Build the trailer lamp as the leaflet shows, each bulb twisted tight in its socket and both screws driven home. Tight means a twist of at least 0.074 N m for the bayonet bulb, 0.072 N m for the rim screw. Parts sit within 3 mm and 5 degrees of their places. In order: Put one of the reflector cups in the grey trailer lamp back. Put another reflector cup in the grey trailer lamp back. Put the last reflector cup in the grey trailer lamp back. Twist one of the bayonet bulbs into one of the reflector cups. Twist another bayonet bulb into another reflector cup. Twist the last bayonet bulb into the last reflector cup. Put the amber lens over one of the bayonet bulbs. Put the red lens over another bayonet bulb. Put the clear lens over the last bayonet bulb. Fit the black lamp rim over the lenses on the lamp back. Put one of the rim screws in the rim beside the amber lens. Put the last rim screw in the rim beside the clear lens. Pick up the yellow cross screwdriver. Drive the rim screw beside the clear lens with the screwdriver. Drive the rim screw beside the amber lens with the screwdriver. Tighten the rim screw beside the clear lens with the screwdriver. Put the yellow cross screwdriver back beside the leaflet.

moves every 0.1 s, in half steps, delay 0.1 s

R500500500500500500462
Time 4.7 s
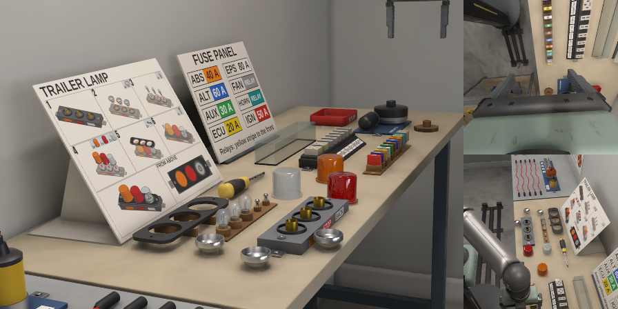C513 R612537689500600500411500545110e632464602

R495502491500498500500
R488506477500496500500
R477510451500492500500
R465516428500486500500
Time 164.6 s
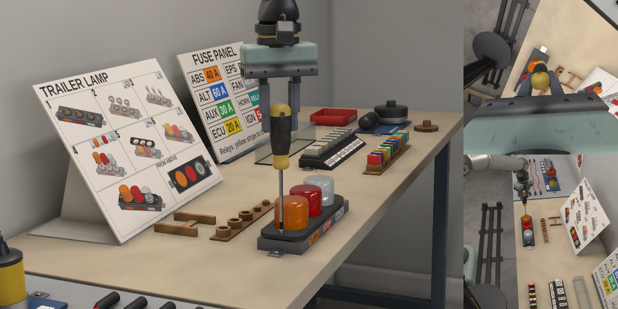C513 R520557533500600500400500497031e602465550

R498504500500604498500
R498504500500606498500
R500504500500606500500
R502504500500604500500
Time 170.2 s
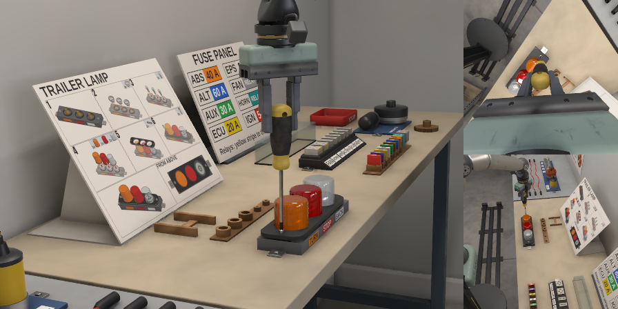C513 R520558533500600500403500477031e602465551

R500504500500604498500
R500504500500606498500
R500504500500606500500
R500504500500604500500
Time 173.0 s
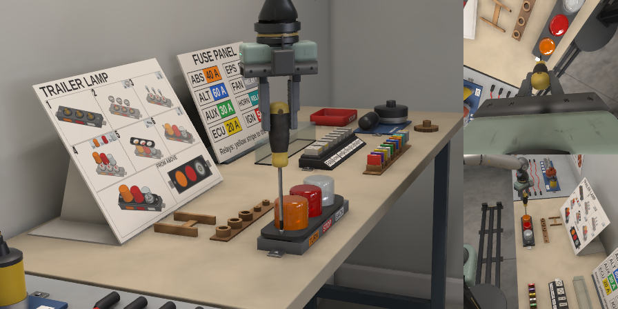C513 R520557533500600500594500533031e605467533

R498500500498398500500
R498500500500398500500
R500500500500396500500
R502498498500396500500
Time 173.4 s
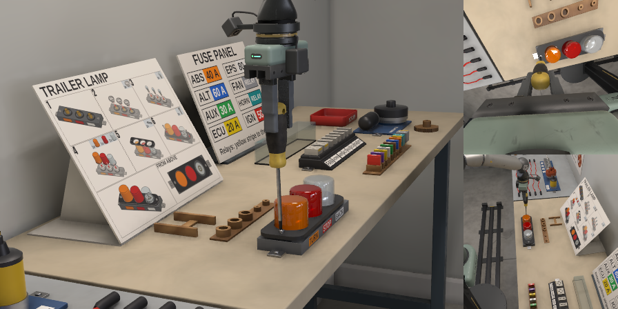C513 R520557533500600500542500591031e604466538

R500498500500398500500
R500500500500396500500
R498500500500396500500
R500500500500398500500
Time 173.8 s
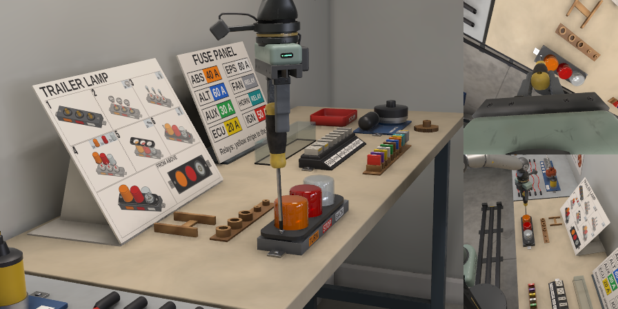C513 R520557533500600500473500596031e604465542

R500500500500398500500
R500500500500396500500
R500500500500396500500
R502500498500396500500
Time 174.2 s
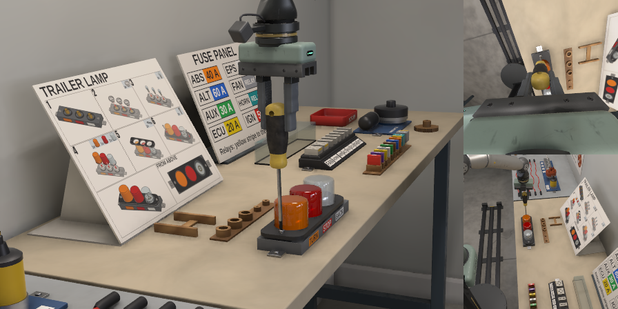C513 R520557533500600500408500539031e603465547

R502500498500396500500
R500498500500398500500
R500498500500398500500
R502500500500398502500
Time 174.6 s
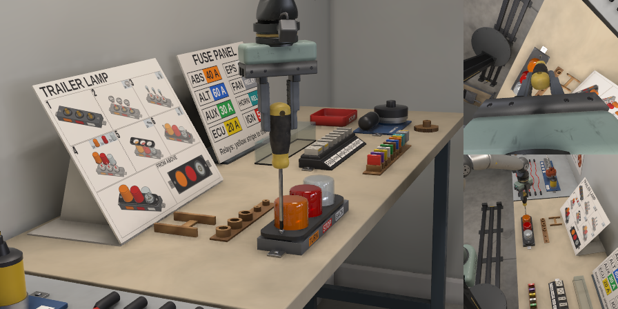C513 R520557533500600500408500461031e602465551

R502502500500404502500
R500504500500440500500
R498506500
hold
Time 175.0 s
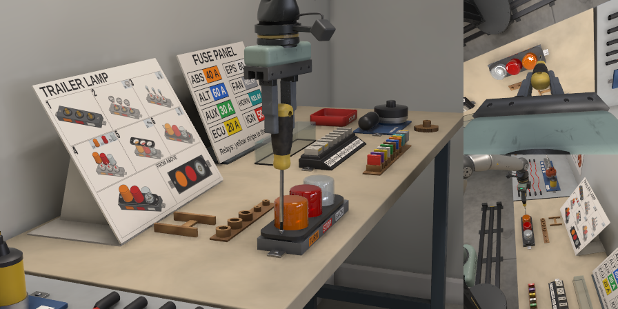C513 R520558533500600500435500424031e601465553

R500502500
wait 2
R500502500500544500500
R500502500500588500500
R500502500500602500500
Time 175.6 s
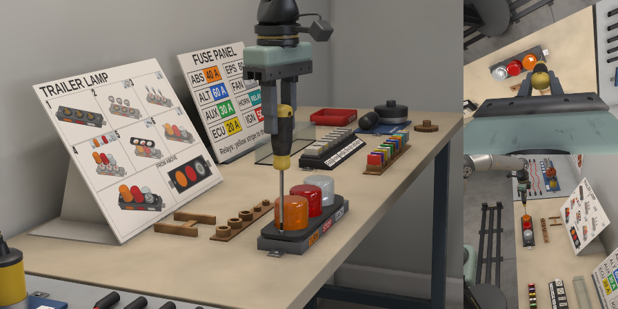C513 R520558533500600500419500441031e602465552

R500504500500604500500
R500504500500604500500
R500504500500604500500
R500504502500606500500
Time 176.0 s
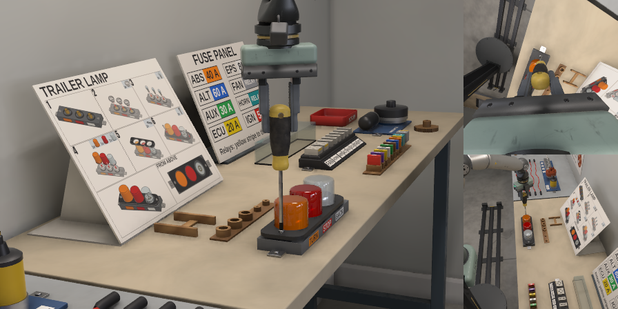C513 R520558533500600500400500506031e603465548

R500504502500604500500
R500504500500604498500
R500504500500606498500
R500504500500604500500
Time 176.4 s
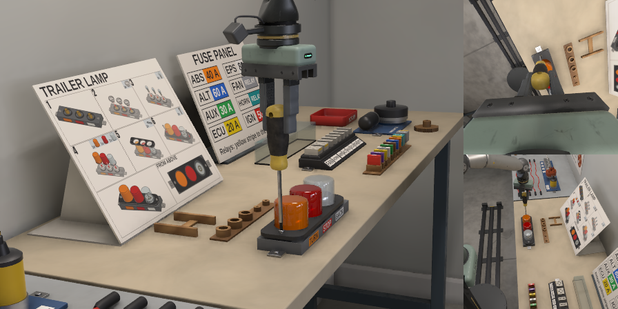C513 R520558533500600500443500582031e603465543

R500504500500604500500
R500504500500604498500
R500504500500604498500
R502504500500606500500
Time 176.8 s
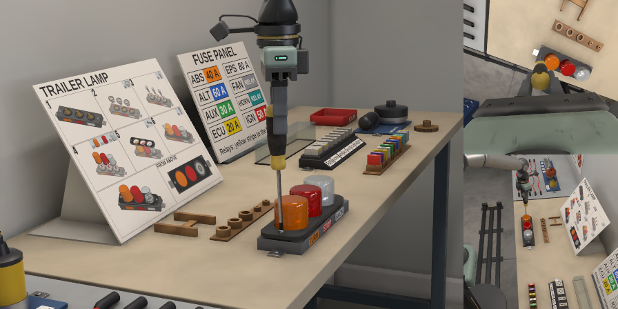C513 R520558533500600500509500600031e604466539

R502504500500606500500
R500504500500604498500
R500504500500604498500
R502504498500604500500
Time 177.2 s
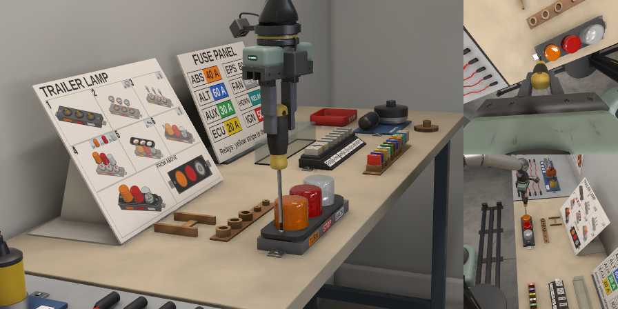C513 R520558533500600500578500563031e604467534

R502504498500604500500
R500504500500604498500
R500504500500604498500
R502502500500606500500
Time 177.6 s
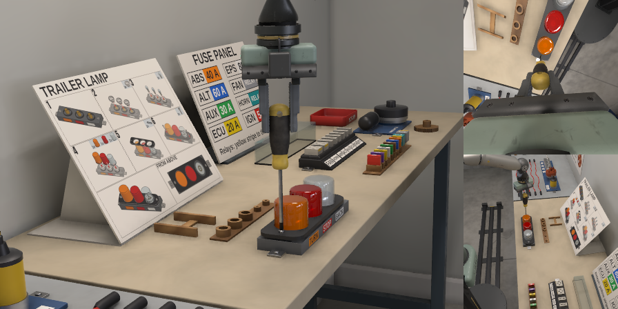C513 R520558533500600500599500488031e605468529

R502502498500598500500
R500498498500560500500
R500494498500512500500
R500494500500458500500
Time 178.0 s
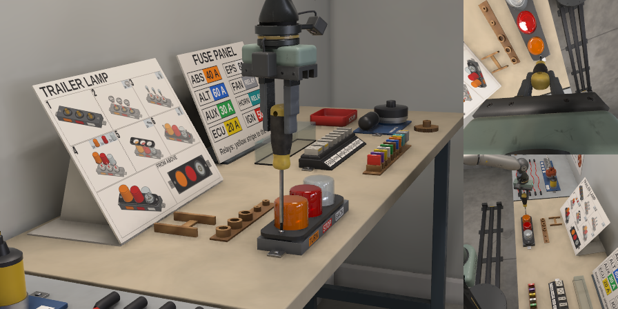C513 R520558533500600500571500430031e606470523

R500498502500416500500
R500500502500400500500
R500498500498398500500
R498498500500396498500
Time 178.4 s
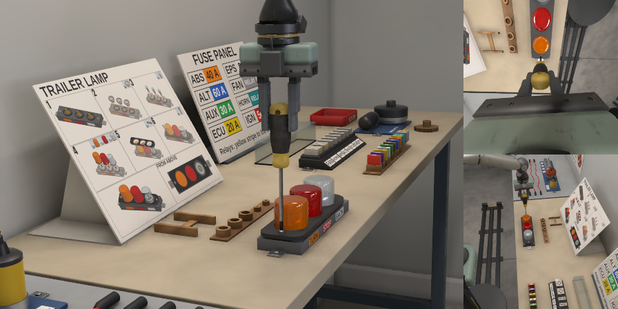C513 R520557533500600500599500485031e605468530

R498500502500396500500
R500500500500398500500
R500498500500398500500
R498500500500396500500
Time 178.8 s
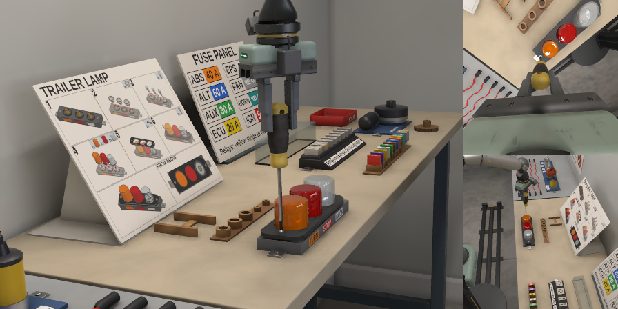C513 R520557533500600500580500560031e604466535

R500500500500396500500
R500500500500396500500
R500500498500396500500
R500500500500398500500
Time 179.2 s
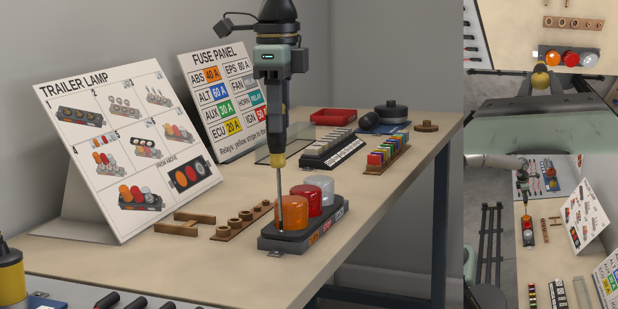C513 R520557533500600500512500599031e604465540

R500500500500398500500
R500500500500396500500
R500500498500396500500
R500498498500398500500
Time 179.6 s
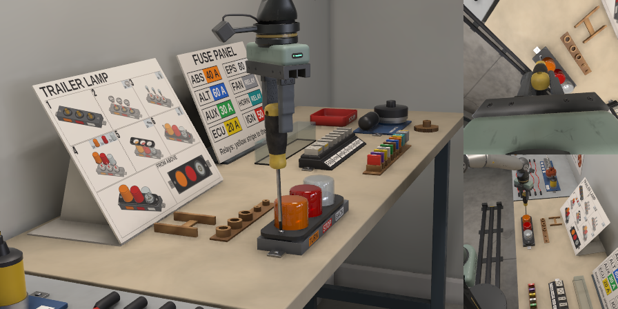C513 R520557533500600500445500584031e603465543

R500498500500396500500
R502500500500396500500
R502500500500398500500
R500500500500398500500
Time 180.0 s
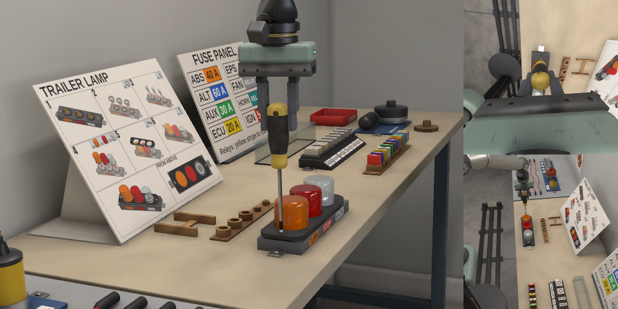C513 R520557533500600500402500519031e603465547

R500500500500396500500
R500500500500396500500
R500500500500404500500
R500504500500440500500
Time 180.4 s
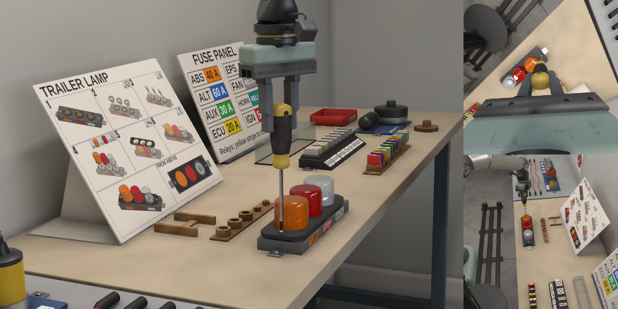C513 R520557533500600500423500436031e602465552

R502506500
R500504500
R500502500
hold
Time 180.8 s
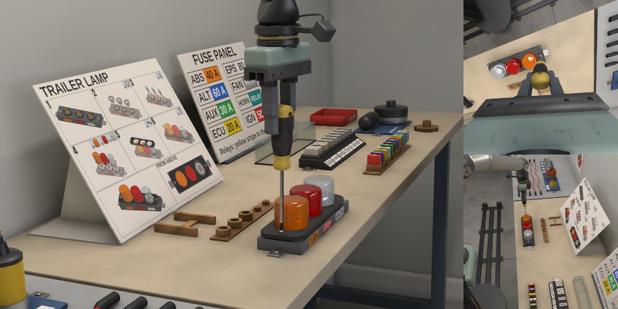C513 R520558533500600500435500424031e601465553

hold
R500502500498544500500
R500502500498588500500
R500502498500604500500
R500504498500604500500
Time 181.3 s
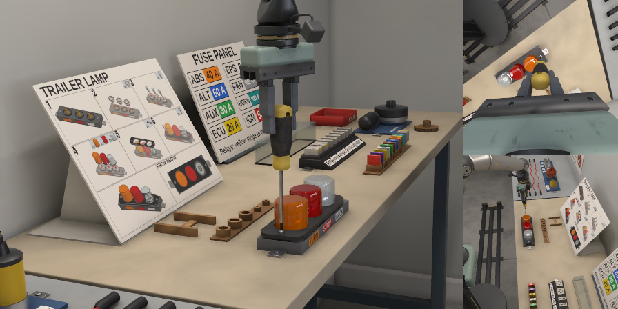C513 R520558533500600500410500457031e602465550

R500504500500604500500
R500504500500606500500
R500504500500606500500
R500504500500606500500
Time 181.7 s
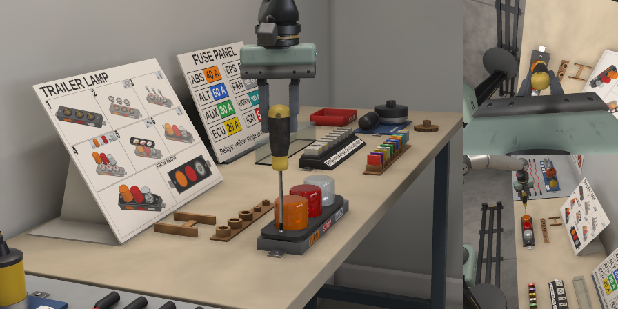C513 R520558533500600500406500535031e603465546

R500504500500606498500
R500504500500606498500
R500504500500604500500
R500504500500604500500
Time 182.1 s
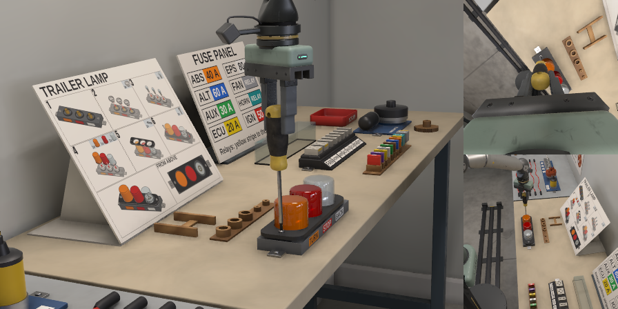C513 R520558533500600499451500587031e603465543

R500504500500606498500
R500504500500606498500
R502504498500606498500
R502504498500606498500
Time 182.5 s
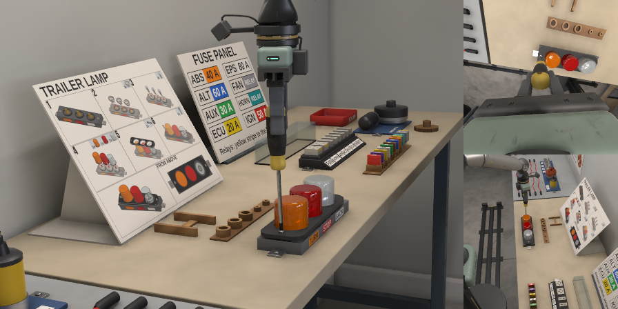C513 R520558534500600499538501592031e604466537

R500504498500604498500e500506482
R500504498500604498500
R502504500500606500500
R502504498500606500500
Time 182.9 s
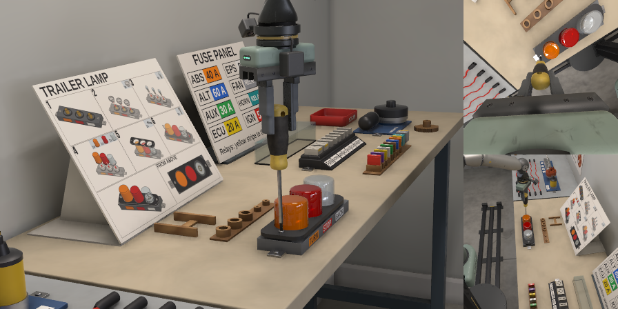C513 R520558533500600500593500537031e605467532

R500504498500606500500
R500504498500604498500
R500502498500606500500
R500502500500598500500
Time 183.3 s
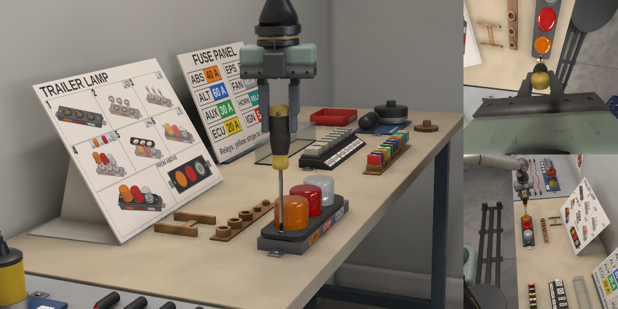C513 R520558533500600500591500459031e605469526

R500498498500560500500
R500494498500514500500
R500494500500460500500
R500498502500416500500
